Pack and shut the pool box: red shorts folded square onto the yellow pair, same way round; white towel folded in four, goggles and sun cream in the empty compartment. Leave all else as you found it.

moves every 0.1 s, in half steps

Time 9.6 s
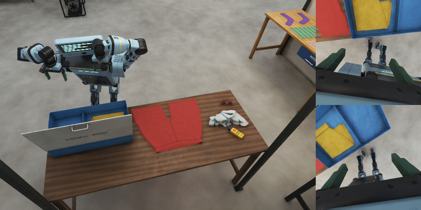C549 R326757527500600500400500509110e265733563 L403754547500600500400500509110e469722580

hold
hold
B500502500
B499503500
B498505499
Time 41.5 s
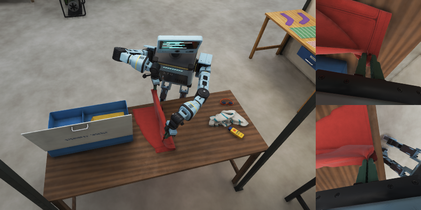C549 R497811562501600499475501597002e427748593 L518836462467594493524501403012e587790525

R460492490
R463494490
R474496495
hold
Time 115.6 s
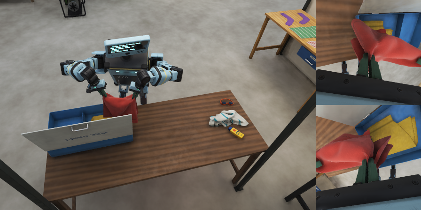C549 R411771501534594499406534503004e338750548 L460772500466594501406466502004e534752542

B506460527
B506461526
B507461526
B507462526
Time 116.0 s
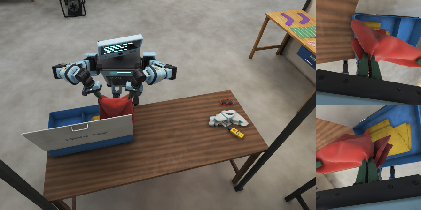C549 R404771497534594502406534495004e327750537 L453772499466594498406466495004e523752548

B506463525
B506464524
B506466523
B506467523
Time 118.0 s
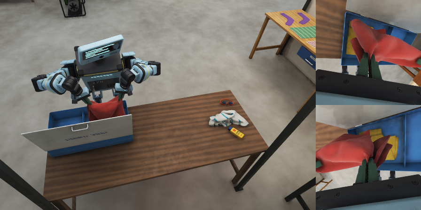C549 R389771483533594509409534476004e306750507 L436772495467594491409466476004e496752557

hold
hold
hold
hold
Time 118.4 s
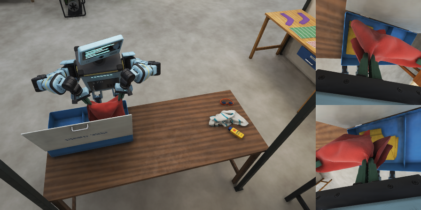C549 R389771483533594509409534476004e306750507 L436772495467594491409466476004e496752557

R500500500
hold
hold
hold
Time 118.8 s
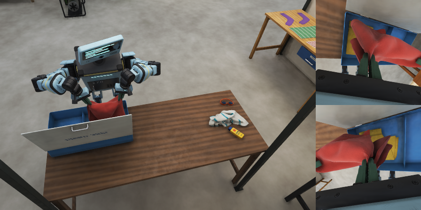C549 R389771483533594509409534476004e306750507 L436772495467594491409466476004e496752557

hold
hold
hold
R498510493 L500512492
R495522485 L498524485
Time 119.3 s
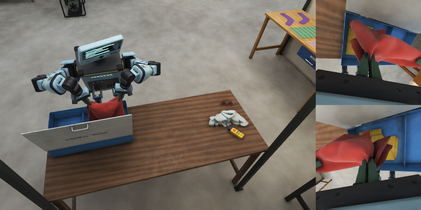C549 R389772482533594509409534476004e306751507 L436773494467594491409466476004e495753556

R494530480 L498530482
R495530482499500501500 L499528483
R495528485 L499526483500502497500
R497528486 L501526484
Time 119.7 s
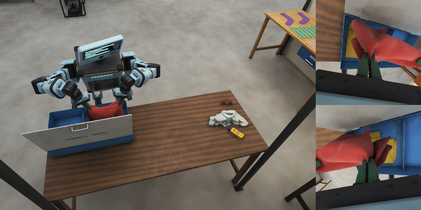C549 R388778478533594508409534476004e305754506 L436779490467594492409466476004e495756554

R495530485501502501500 L499528486
R495530485 L501530487
R497528489499500501500 L500530489
R497528492 L501528490500500500500
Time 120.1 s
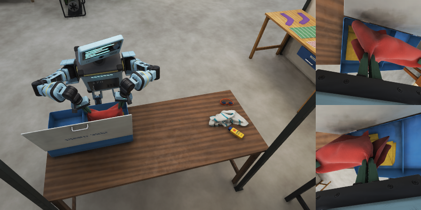C549 R387785475532594508409533477004e304758505 L436785487468594492409467476004e494759552

R498528493 L501530493
R498530493 L500530494
R500530494e496506499 L501530496501500499500
R501530496499500501500 L503530497
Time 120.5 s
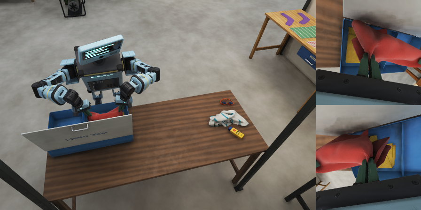C549 R387792474532594508409533477004e303760504 L436792486468594492408467477004e495762551

R500532497 L503530497
R500534497 L503532497499500499500e506506503
R498534496 L500534497
R498532496 L500532497
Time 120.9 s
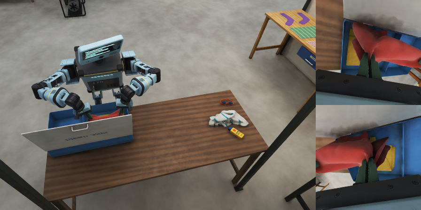C549 R387799473531595508408532477004e302763503 L436799485469595492408468477004e496764552

R499532499 L501532499
R500532500500500503500 L503532500501500499500
R501532499 L503532500
R501530499 L501532499
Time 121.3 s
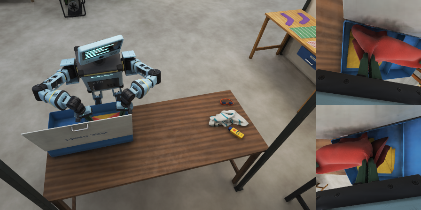C549 R387806472530595508408531477004e302766502 L436806485470595493408469477004e497768551

R499530499 L500528500
R497526500 L500526500499500499500
R497526506497500500500 L500526506497498497500
R498524511494500500500 L499524513497498497500
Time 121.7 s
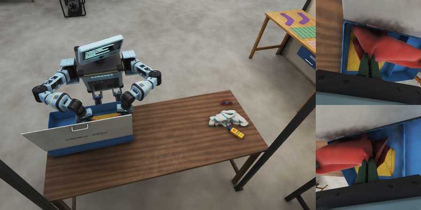C549 R387812473530595507408531477004e301769502 L436813485470595492408469477004e498771551

R495522517494502500500 L497522519494498497500
R492522523494502500500e480498506 L494520524
R493522526494500500500 L494520527497500497500
R491520527494500500500 L494520527496500496500
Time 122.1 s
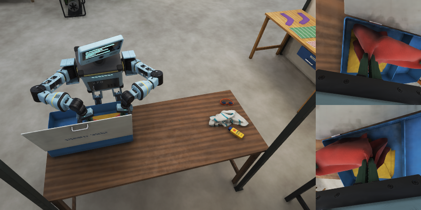C549 R386817477530595502408530476004e297770503 L435818490472595488407470478004e501773554

R493520526496500502500 L494518524494498497500
R493518526496500502500 L494518524496498499500e513496512
R494518524494500500500 L495518526497500497500
R493516526 L495516526497500497500
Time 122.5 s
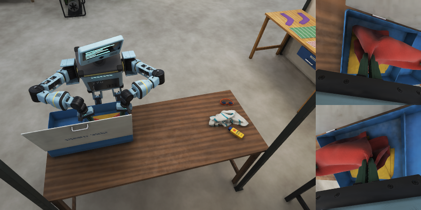C549 R384822483530595499407529475004e293771504 L434822495474595485407471478004e504773557

R493516526497500500500 L494514524497498497500
R493516526496502502500 L494516524497498497500
R493516526494500500500 L494516527496498496500
R494514527494500500500e490496505 L494514527
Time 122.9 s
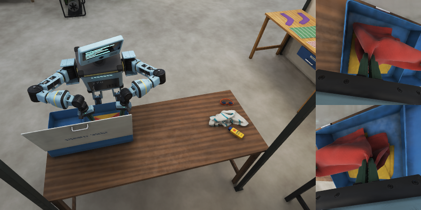C549 R383825488530595495407528475004e290772505 L433826501476595482406472478004e506773559

R494516527496500502500e490494505 L494514527497500497500
R494514527496500502500 L494516527496500499500
R493518526494500500500 L494518527497498497500
R493514526 L494514524496498496500
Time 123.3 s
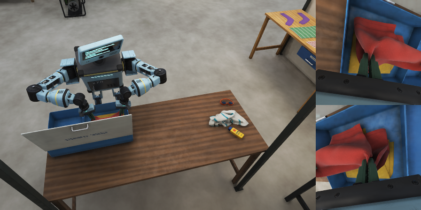C549 R382829494529595491407526474004e288772506 L431829507477595479406473478004e508774561

R493518526497502500500 L494516524496500496500
R494518524496502502500 L494518524497500497500
R494518524496500502500 L494518524497498497500
R494518524496500502500 L494518524
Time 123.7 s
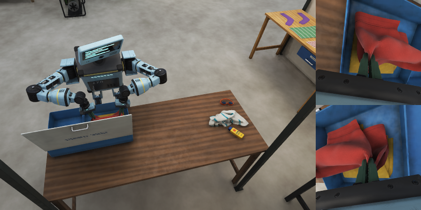C549 R380833499529595488407525474004e287773506 L430833512480595476406475479004e509775561

R494520524 L494520524497500497500
R495520523497500500500 L495520523497500497500
R495520523496500502500 L495520523497498497500
R494522524496500502500 L495520523
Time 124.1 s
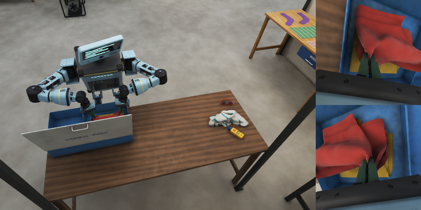C549 R379837504528595486406524474004e287775506 L429837517482595474405476479004e509777562

R494522524496500502500 L495522523497500497500
R494522521e501504499 L494522521497500497500
R494522521497500500500e501504499 L494522521497500497500
R495522523496500502500 L495522523
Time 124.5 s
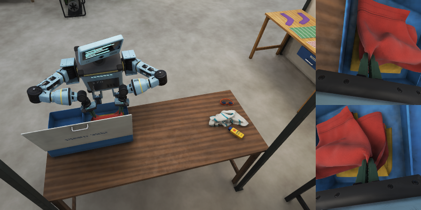C549 R378842509528595483406523474004e287776506 L427842522483594472405477479004e509779561

R495522523 L495522523500498497500e497506494
R495520520497500500500 L495520520498498496500
R494524521 L494524521
R494526521499500501500 L494524521
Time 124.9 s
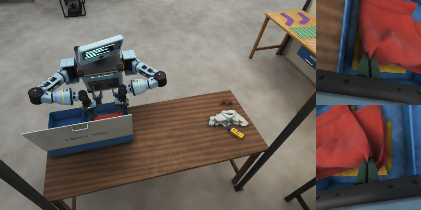C549 R377847514527594481406522474004e288779505 L426847526485594471405478479004e508781560

R495524520 L495524520499500499500
R497522519499500501500 L497522519
R496514513499500501500 L498514511
hold
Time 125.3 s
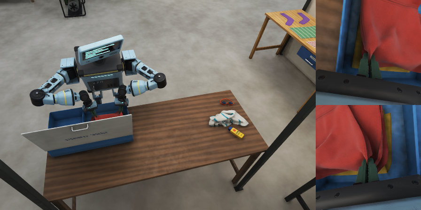C549 R376852517526594480406521474004e290782504 L425851530485594470405479479004e508784559

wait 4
R501500499
hold
hold
hold
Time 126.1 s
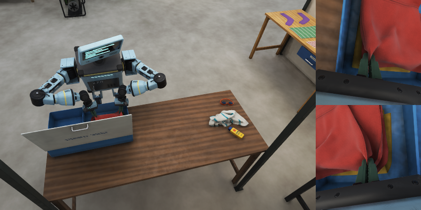C549 R376852517526594480406521473004e290782504 L425852530485594470405479479004e508784559

R499506504499500501500 L499506504500500497500
R498512509 L498512509501498496500
R496516510499500504500 L499514510501498496500
R495514509 L498514509
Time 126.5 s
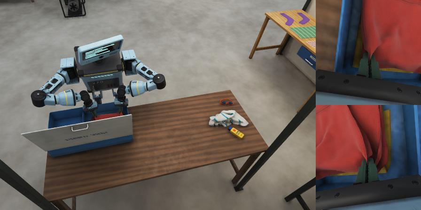C549 R375854519524595479405519473004e291784503 L425854531488595471404481478004e507786558

R496514510499500504500 L499514510501500496500
R496514510 L499514510
R496516510499500504500 L498514509501500496500
R496516510499502504500 L496516510501498496500
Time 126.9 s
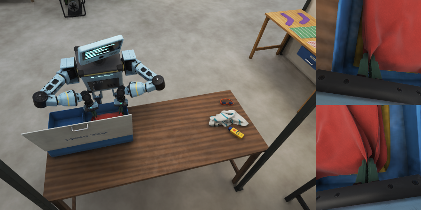C549 R375857521522595479405516474004e293786503 L424857533490595471404484478004e505788556

R498514509499502504500 L499516510501498496500
R498512509499500504500 L499514510501500496500
R497508506
hold
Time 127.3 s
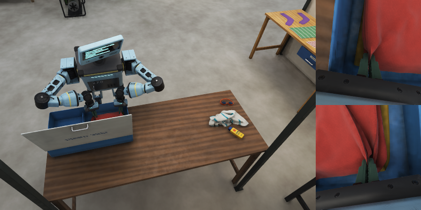C549 R374860522520595478404514474004e296787502 L424859535492596472403486478004e503789554

hold
hold
R500500500500500500515 L500500500500500500514
hold
hold
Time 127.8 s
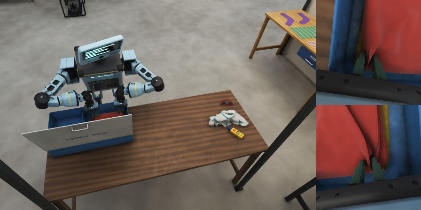C549 R374860522520595478404514474019e296788502 L424859535492596472403486478018e503789554

hold
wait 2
R499502499501500501500 L503502500501500499500
R496502499500500506500 L504502501503498494500
R494504497502502510500 L507504501504498493500
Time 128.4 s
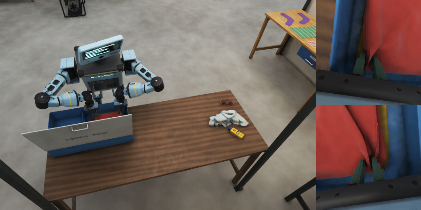C549 R373860522517596478404511474019e296787502 L425860535495596473403489477018e503789554

R491504498502502510500 L509504502507500493500
R491504498502500510500 L511504502507500493500e490488493
R489504498502500510500 L510504504505498491500
R489504498502502510500 L511504502505498491500
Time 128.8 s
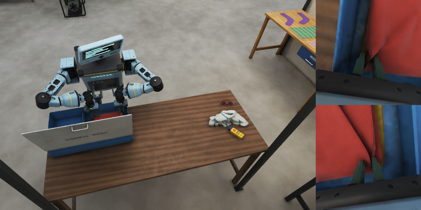C549 R371861522510597480403505475019e299786501 L427861536501597477403495476018e501787552

R487504496499502510500 L513504504505500491500
R489502498500500508500 L511502502504500493500
L507500501
R499500499
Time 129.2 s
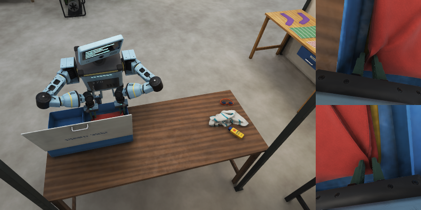C549 R370861521505598480403500475019e299786501 L429861536505598480403500476018e500787551

hold
hold
R499470501504500501500e500472503 L500470503504500501500
R500438503507500504500 L500440503509500502500
R500426503509500502500 L500426503510500501500
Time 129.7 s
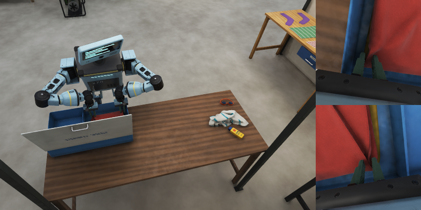C549 R369855521504598483403500475019e299780501 L429854536504598482403499476018e501782553

R499428504510500501500 L500428503510500501500
R499428501511500502500 L499428501511500502500
R500428497510500504500 L500428500513498504500e506456514
R500430494512500505500 L503430497513500504500e505458513
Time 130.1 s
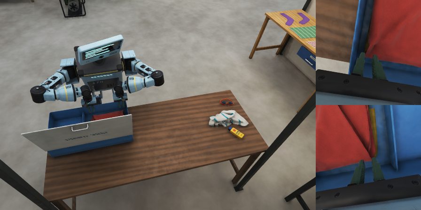C549 R369839522503599490403500475019e295771503 L429839537502600491403500476018e503773555

R500430494513500504500 L503428494511500502500
R500430492511500502500 L504428493511500502500
R500432489511500502500 L504430490513500504500
R499428486513500504500e498470511 L507430487513500504500
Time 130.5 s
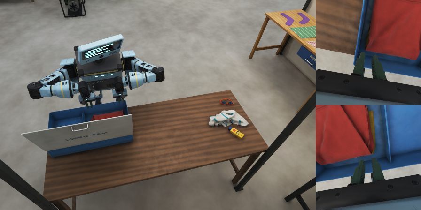C549 R369823520501600499403501475019e293764506 L429823535500600499403499476018e504766558

R501430484512500505500e500468511 L508430486511500502500e497472506
R502430483510500504500 L508430486511500502500e492468506
R502428480511502502500 L508428483511500502500
R501430479513502504500 L509430481513500501500
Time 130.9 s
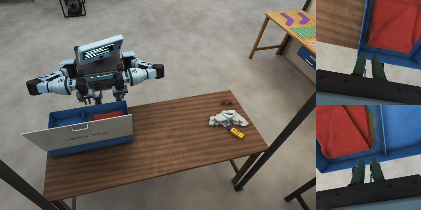C549 R369808517498600508403500476019e293758508 L431808532497600508403499476018e503760559

R501436479510500504500 L510436480511500502500
R501460484506498503500 L507462487507500501500
L501486496
hold
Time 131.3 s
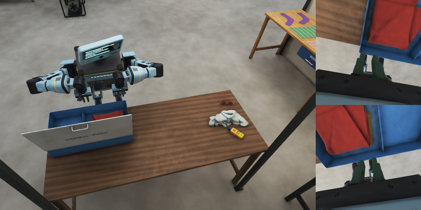C549 R370799514497599513403500475019e295756508 L432798530497599514403500476018e501758559

hold
hold
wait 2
B500502500
B500503500
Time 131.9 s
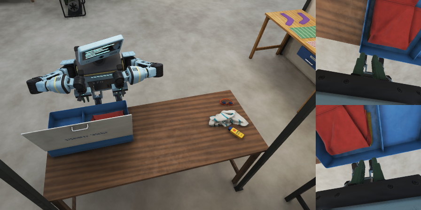C549 R370799514497599513403500475019e295756508 L432798529497599513403500476018e501758559

B500505500
B501507500
B501509500
B501510500
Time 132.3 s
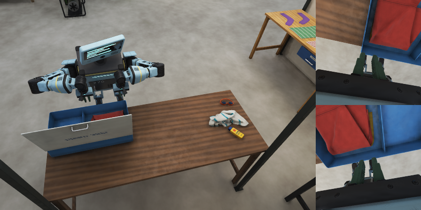C549 R372799514497599513403500475019e298756509 L435798530497599513403500476018e504758559

B500512500
B500513500
B501515500
B501517500
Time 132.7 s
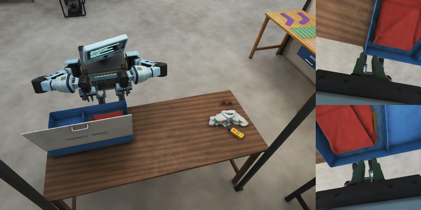C549 R378799516497599513403500475019e303756510 L441798531497599513403500476018e509758561

L501502499 B501518500
B501519500
B501521500
B501523499
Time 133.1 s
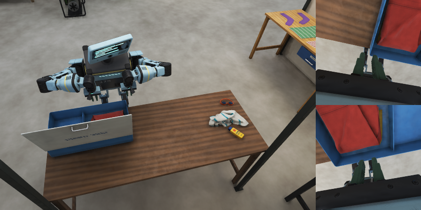C549 R386799517497599513403500475019e312756512 L449799533497599513403500476018e517758562

B502524499
B502526500
R500500500 B502527500
B501528500
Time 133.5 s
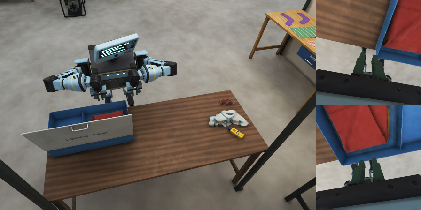C549 R397799519497599513403500475019e322756514 L460799535497599513403500476018e528758564

B501529500
B502530500
B502532500
B502533500
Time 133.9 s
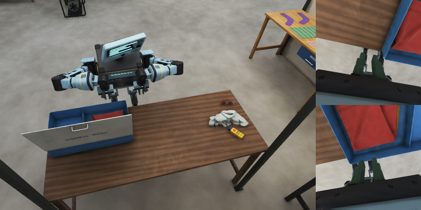C549 R410799522497599513403500475019e335756517 L473799538497599513403500476018e541758567

B502534500
B502535500
B502535500
B502536499
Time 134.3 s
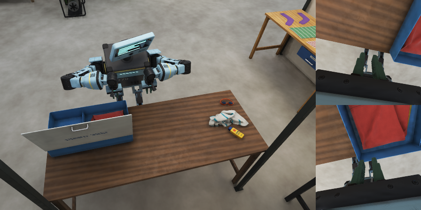C549 R425799525497599513403500475019e350756520 L487799541497599513403500476018e556758570

B502537499
B502538500
B502539500
B502539500
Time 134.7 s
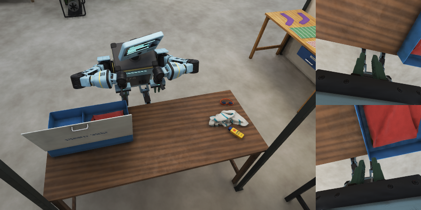C549 R441799529497599513403500476019e366756523 L503799544497599513403500476018e572758573

B503540500
B503541500
B502541500
B502541500
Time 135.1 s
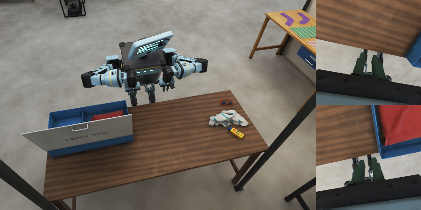C549 R458799532497599513403500476019e383756526 L521799547497599513403500476018e589758577

B502541500
B503541499
B503541499
B502541500
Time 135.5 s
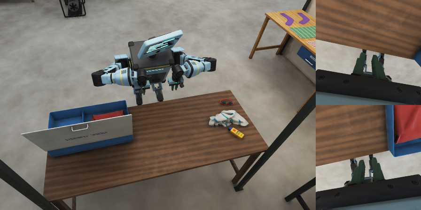C549 R475799535497599513403500476019e400756530 L538799551497599513403500477018e606758580

B502542500
B502541500
B502541500
B503540500
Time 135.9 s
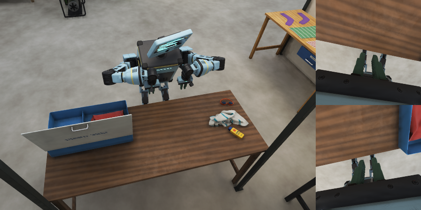C549 R493799539497599513403500476019e418756534 L556799555497599513403500477018e624758584

B503540500
B502540500
B502540499
B502539499
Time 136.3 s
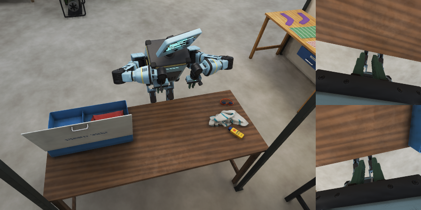C549 R510799543497599513403500476019e435756537 L573799558497599513403500477018e641758587

B502538500
B502537500
B502537500
B502536500
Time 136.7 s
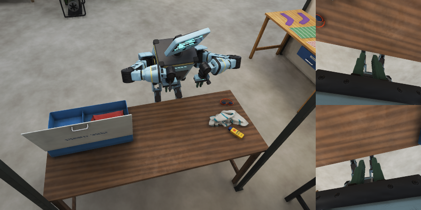C549 R526799546497599513403500476019e451756541 L588799561497599513403500477018e657758590

B502535500
B502534500
B502533500
B502532500
